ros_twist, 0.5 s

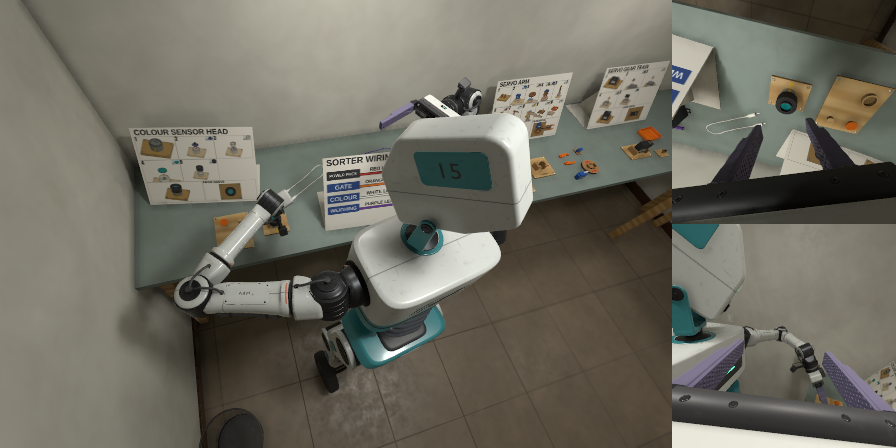R 328 -89 537, -21 98 -7, 98 20 -8, 128. L 472 241 160, 44 -13 -89, -15 97 -21, 70. Base. Camera -141 393 1165, 41 -29 -86, -43 -90 10

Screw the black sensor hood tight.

right_twist: {linear: {x: 0.000, y: 0.000, z: 0.000}, angular: {x: 0.00, y: 0.00, z: 0.00}}
right_gripper: {position: 0.128}
left_twist: {linear: {x: -0.009, y: 0.001, z: 0.016}, angular: {x: -0.02, y: -0.08, z: 0.00}}
left_gripper: {position: 0.070}
cmd_vel: {linear: {x: 0.000, y: 0.000}, angular: {z: 0.000}}
